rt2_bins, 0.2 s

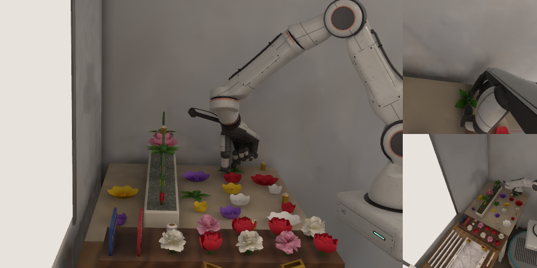R 369 -436 4, 0 0 -100, -72 -69 0, 13, tips 24 42 155, 25 91 157, 9 61 105, -14 58 94, -30 56 85. Base. Camera 1030 1157 553, -32 -92 -24, -95 31 5

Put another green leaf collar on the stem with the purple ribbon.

0 128 128 127 128 128 128 230 128 128 128 128 128 128 128 128 128 128 128 128 128 128 128 128 128 128
